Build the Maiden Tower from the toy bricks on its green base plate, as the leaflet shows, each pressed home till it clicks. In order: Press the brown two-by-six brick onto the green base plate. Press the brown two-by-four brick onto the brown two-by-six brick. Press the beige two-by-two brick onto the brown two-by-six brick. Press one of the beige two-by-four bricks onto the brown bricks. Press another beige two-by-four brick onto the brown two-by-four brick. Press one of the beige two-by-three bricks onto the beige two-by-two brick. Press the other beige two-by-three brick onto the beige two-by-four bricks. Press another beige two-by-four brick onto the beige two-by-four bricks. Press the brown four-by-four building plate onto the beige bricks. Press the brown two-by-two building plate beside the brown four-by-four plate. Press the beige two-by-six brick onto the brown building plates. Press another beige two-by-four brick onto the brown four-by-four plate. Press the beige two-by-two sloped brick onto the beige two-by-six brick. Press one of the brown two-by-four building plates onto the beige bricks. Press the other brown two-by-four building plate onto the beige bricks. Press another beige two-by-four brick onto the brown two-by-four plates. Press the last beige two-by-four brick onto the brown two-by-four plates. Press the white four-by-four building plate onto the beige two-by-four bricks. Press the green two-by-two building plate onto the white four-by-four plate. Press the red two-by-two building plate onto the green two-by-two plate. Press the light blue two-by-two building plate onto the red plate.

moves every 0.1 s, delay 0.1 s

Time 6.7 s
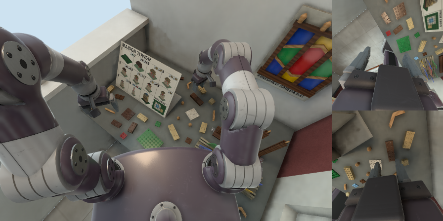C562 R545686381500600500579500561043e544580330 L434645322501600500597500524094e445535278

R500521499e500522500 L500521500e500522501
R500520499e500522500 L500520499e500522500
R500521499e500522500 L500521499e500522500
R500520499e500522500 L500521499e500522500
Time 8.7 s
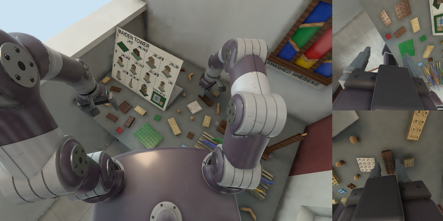C562 R554683372500600501578500563043e550574325 L434643323501600500597499524094e445534277

R501502498
hold
hold
R502503496500499500500
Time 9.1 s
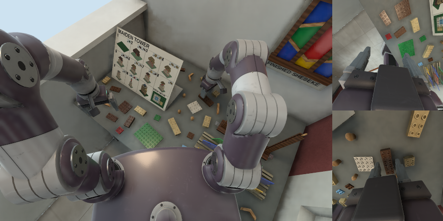C562 R555685371500600500578500563043e550574325 L434643323501600500597500524094e445534277

R504507493
R505508491
R505508492
R504512494
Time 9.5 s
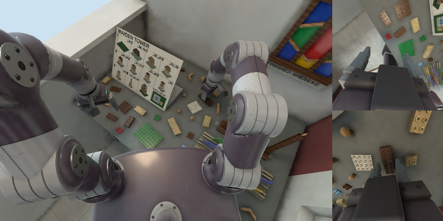C562 R557688368500600500577500563043e551575325 L434643323501600500597500524094e445534277

R501516497
R500514499
R500508500
R500503500
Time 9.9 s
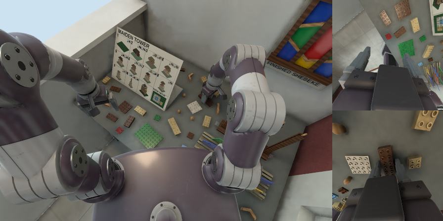C562 R557694367500600500577500563043e552579327 L434643323501600500597500524094e445534277

hold
hold
R500499499500500499460
R500499499500500499460
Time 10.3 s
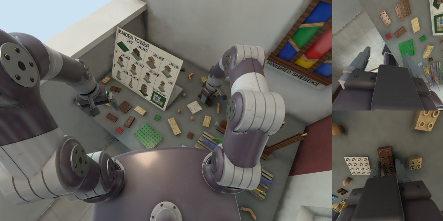C562 R557694368500600500577500563042e552580327 L434643323501600500597500524094e445534277

R500499499500500500469
hold
hold
hold
R500487499
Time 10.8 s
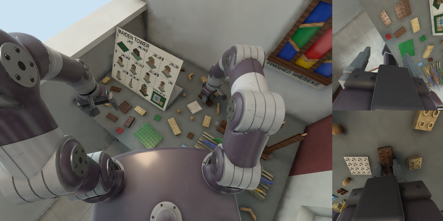C562 R558694368500600500577500563031e552580327 L434643323501600500597500524094e445534277

R498476498
R490475493
R480481486
R466487477500499500500
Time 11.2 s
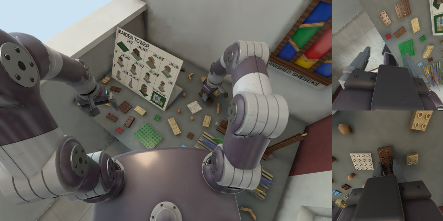C562 R556687367500600501577499563031e550574324 L434643323500600500597500524094e445534277

R455491470500498500500
R448494465499498501500
R446496463499498501500
R447497464499497501500
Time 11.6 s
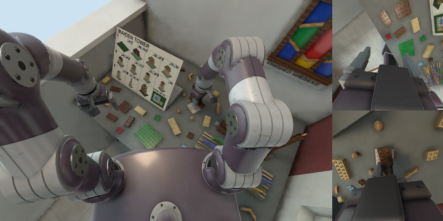C562 R539683355501600501576499565031e540566318 L434643323500600500597500524094e445534277

R446499463499497501500
R446500463499497501500
R446501463499497501500
R447501464499497502500
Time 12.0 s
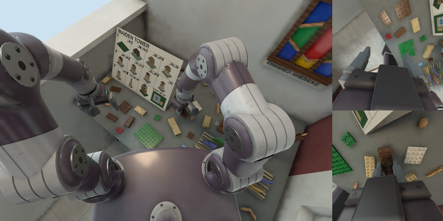C562 R517683341502600501573498568031e526563310 L434643323500600500597500524094e445534277

R447502463499497502500
R447504463
R447505464499498501500
R453506468
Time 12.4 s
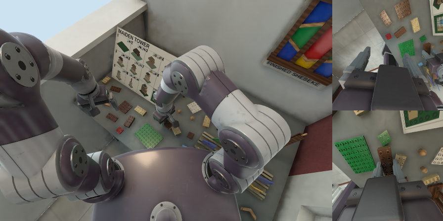C562 R495684326501600501571498570031e513563302 L434643323500600500597500524094e445534278

R461508473499499502500
R473510481499499502500
R485510489
R494506496
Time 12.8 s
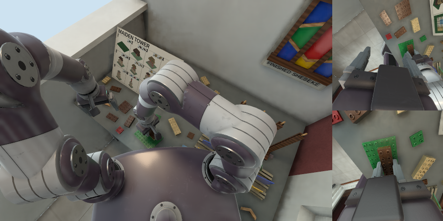C562 R479687316501600500570499572031e502567296 L434643323501600500597499524094e445534278

hold
hold
hold
R507501502
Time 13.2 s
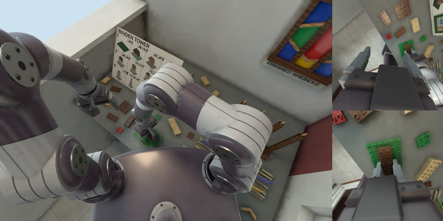C562 R477689315500600500570500572031e501568296 L434643323501600500597499524094e445534278

R513503505
R511503504
R504503501
R501503500
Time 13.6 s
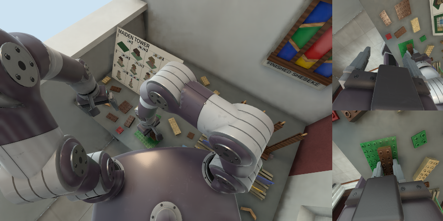C562 R480690316500600500570500572031e502569298 L434643323501600500597499524094e445534277

R500504500
R501505499
R501506499
R501507499499499500500
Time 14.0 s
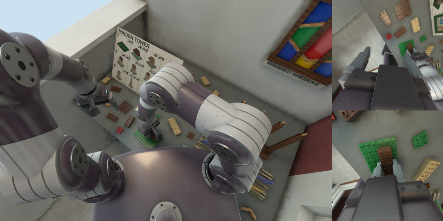C562 R480692316500600500569500572031e501570298 L434643323501600500597499524094e445534278

R501510499498499499500
R501513499499500498500
R501515499501500498500
R501513499502500500500
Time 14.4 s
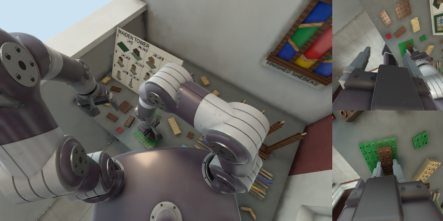C561 R479693317501600499569500572031e500571300 L434643323500600500597499524094e445534278

R501512499502499502500
R501512499501499503500
R501511499499500502500
R502506499
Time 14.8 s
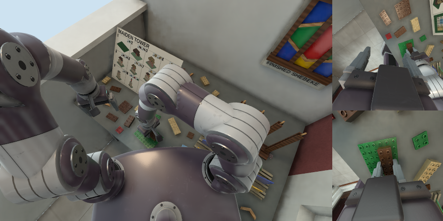C561 R479693317500600502569499572031e500571299 L434643323501600500597499524094e445534278

R502500499499500499500
R502499499499500498500
hold
hold
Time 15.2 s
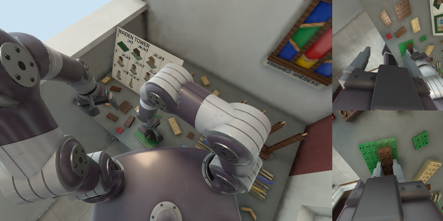C562 R480692316500600501569500572031e501571298 L434643323501600500597499524094e445534277

hold
R501500499500500499515
R501500499500500500509
hold
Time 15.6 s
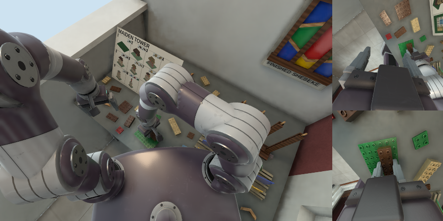C562 R480693316500600500569500572039e501571298 L434643323501600500597499524094e445534278

hold
hold
hold
R500488499 L491499494500497500500
R498477501500499500500 L480500489500492500500
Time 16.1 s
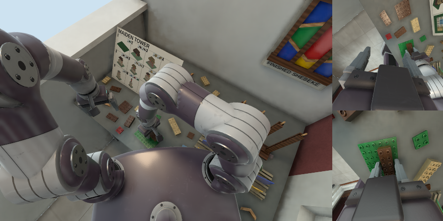C562 R480693316500600500569500572040e501571298 L434643323501600500597499524094e445534278

R486473507500496500500 L468500483500485500500
R471477515499492500536 L461500479500479501500
R456483523499487499500 L458500479500477501500
R448489527500484500500 L462500482499480501500
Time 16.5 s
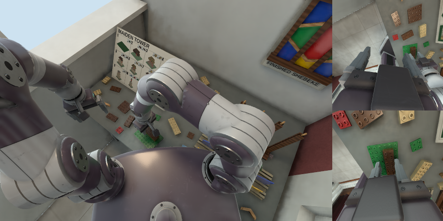C562 R474683320500600500565500576040e501566297 L422643317501600500590499543094e441534275

R449496527501484501500 L469500485499485501500
R457503523501488501500 L478500489499491501500
R471509516500492501500 L489499493
R485512508 L497499497500499501500
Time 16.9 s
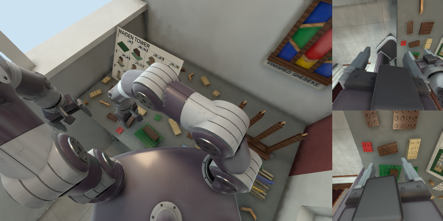C562 R454681330501600500548500588076e493574301 L409644310501600500579499562094e438534274

R495509503501499501500
hold
hold
L501499499
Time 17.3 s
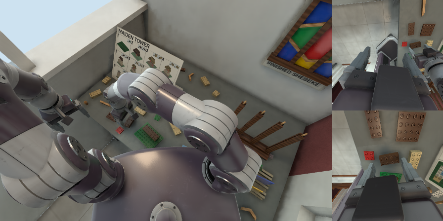C562 R449685333501600500544500590076e490579303 L408644310501600500578499563094e437534274

hold
hold
L502499499
hold
hold
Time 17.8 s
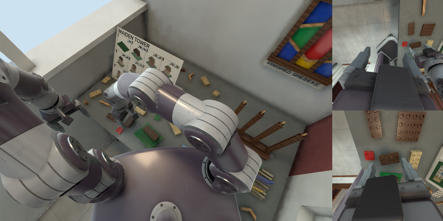C562 R449685333500600500545500590076e490579303 L408644310501600500578499563094e437534274

hold
R502507502500499500500
R504514504
R503518503500499500500 L501499500
R501518501
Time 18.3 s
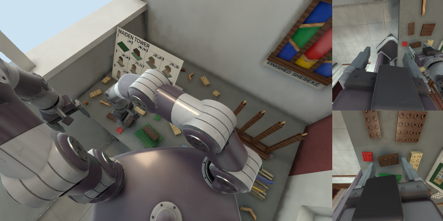C562 R450688334500600500544500590076e489581304 L408644310501600500578499563094e437534274

R501513500
R501508499
hold
hold
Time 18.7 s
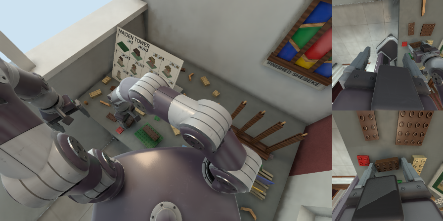C562 R450694334500600500543500590076e488586305 L408644310501600500578499563094e437534274

hold
R501500500500500500460
R501500500500500500460
R501499499500500500460
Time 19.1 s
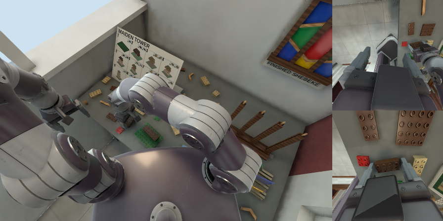C562 R450694334500600500543500590063e488586305 L408644310501600500578499563094e437534274

R501498499500500501490
R501499499500500501490
R501499499500500500490
hold
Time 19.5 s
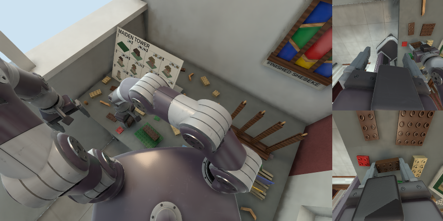C562 R450694334500600500543500590063e488586305 L408644310501600500578499563094e437534274

hold
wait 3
R501488500
R501478499500499500500
R506474494500495500500
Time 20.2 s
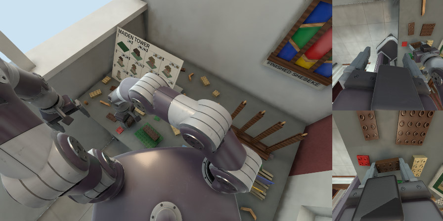C562 R450693334500600500543500590063e489585305 L408644310501600500578499563094e437534274

R512477488500489500500
R520481480500477500500
R527486473500466499500
R530491470500460499500
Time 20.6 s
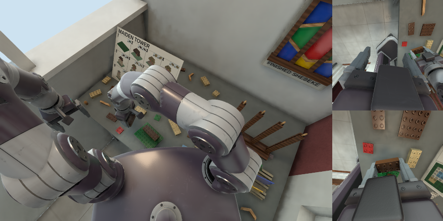C562 R454683330499600500527500596063e493574301 L408644310501600500578499563094e437534274

R530494470500457499500
R530497471500457499500e515485484
R530499471500457499500e514487484
R529503472500463499500e511490487
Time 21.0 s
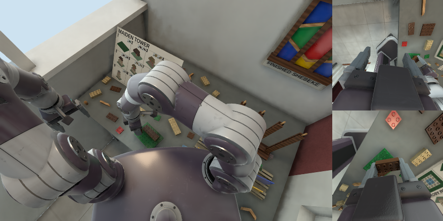C562 R466680318500600500467499594063e499565295 L408643310501600500578499563094e437534274

R526507476500471499500e507494490
R518511483500482500500e503501495
R510511491500490500500e499505498
R504506497e498504500
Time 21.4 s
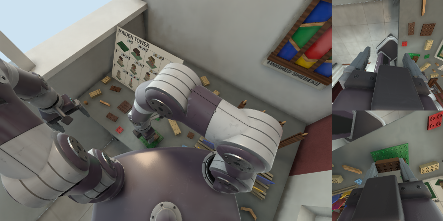C562 R476683308500600500430500572063e502563291 L408643310501600500578499563094e437534274

R502502498e499501500
Re500500500
hold
R501500500
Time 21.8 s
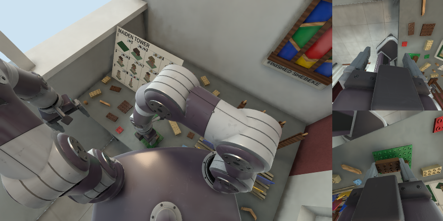C562 R477684307500600500428500569063e502564290 L408643310501600500578499563094e437534273

R500504500
R499509500
R499510500
R500510500
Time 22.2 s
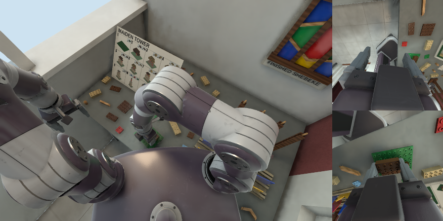C562 R477687307500600500428500569063e501565291 L408643310501600500578499563094e437534273

R502508501
R503507501
R502504501
R501503500501500500500
